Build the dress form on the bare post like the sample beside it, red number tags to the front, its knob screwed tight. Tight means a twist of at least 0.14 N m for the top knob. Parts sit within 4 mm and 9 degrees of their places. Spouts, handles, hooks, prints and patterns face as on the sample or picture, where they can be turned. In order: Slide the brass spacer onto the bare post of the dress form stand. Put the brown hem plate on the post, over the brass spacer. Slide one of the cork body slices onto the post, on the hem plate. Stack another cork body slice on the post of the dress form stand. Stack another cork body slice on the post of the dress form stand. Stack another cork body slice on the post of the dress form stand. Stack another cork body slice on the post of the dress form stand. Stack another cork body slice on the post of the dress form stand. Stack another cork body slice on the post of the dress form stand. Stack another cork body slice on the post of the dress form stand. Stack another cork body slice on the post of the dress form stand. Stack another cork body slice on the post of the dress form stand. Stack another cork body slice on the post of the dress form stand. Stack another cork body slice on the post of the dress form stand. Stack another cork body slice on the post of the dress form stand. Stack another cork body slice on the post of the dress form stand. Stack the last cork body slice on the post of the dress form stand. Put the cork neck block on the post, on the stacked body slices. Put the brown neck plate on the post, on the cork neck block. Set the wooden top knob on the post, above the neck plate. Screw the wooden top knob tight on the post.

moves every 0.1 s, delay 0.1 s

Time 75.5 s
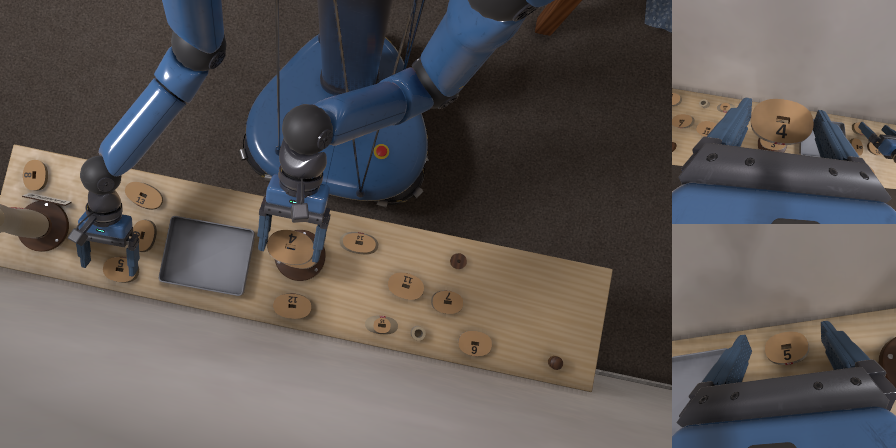C585 R380829250488564424401500516094e438769352 L482761258486564425402500519082e546770337

hold
hold
hold
L498503499
L497507498500501500500
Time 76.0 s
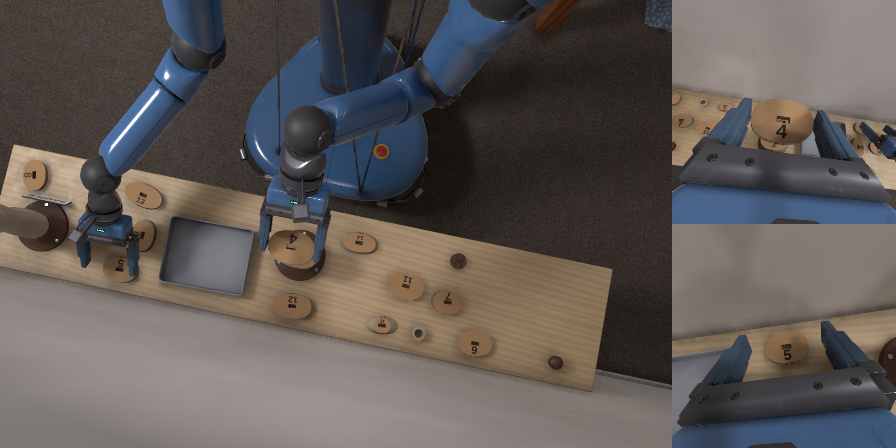C585 R380829250487564424401500516094e438769352 L482762258486564425402500519082e546770337

L498511499
L499513500
L500516500
R500501500 L500520500
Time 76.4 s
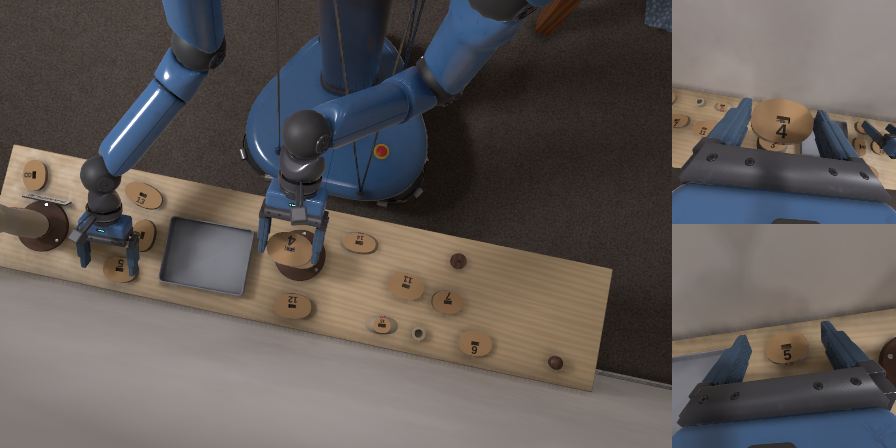C585 R380829250488564424401500516094e438769352 L482766257485564425402500520082e548770338

R501507497 L500522500
R501514494500499500500 L500524501
R501521493 L500532500
R501525494 L500541500
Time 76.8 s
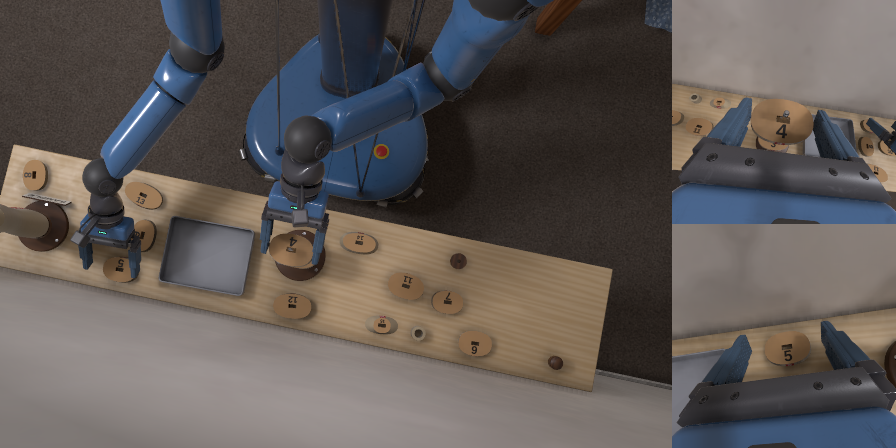C585 R381833249488564424401500516094e437769350 L481776257485564425402500520082e552770341

R501521497 L500547500
R500514499500500500463 L500549501
R500508500 L501549501
L501546501
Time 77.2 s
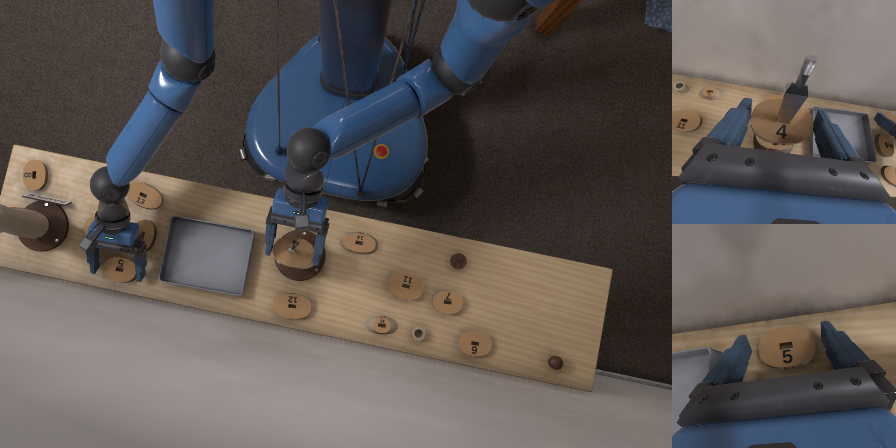C585 R381841247488564424401500515094e434767346 L481793257485564425402501520082e557770344

L500538501
L500527501
L500517500
L500510500501500500512
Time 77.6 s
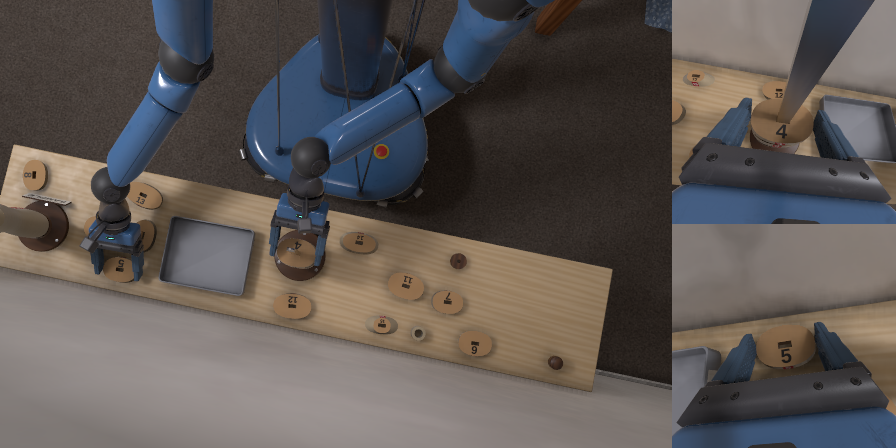C585 R381842247488564424401500515078e433767346 L481813257485564425402500520082e558770344

L500504500
L500501500500500500500
hold
hold
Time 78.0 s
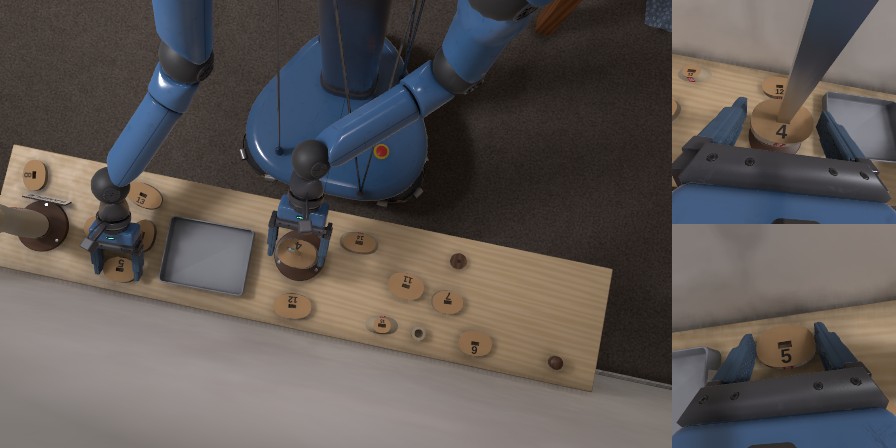C585 R381842247488564424401500515078e433767346 L481816257485565425402500520094e557770344

hold
R501491500 L502495507
R503482499500499501500 L504489513
R513477495497498503500 L509484517498499501500
R525476492494498505500 L516481516496499502471
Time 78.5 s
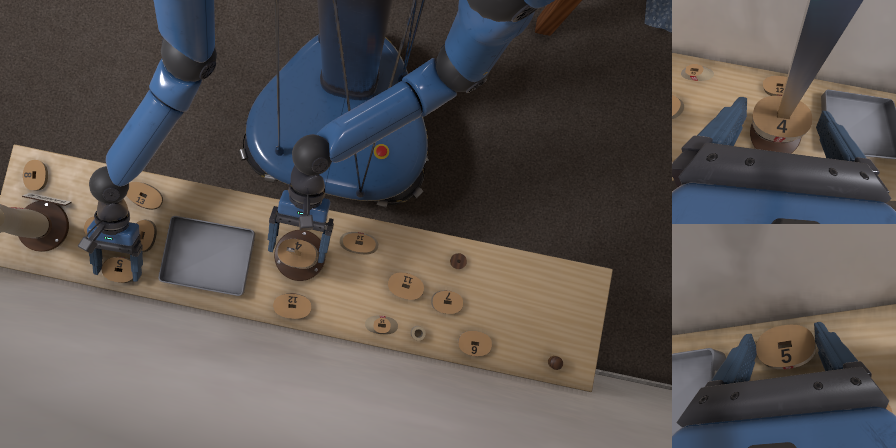C585 R381839246488564424401499515078e435768347 L482814260485564425402500520094e559770345

R538477490490498507500 L526482507492498503500
R546478490488497508500 L535483497488497505500
R549477494488497508500 L540482495485498506500
R549475499487497508500 L541479496483500506500
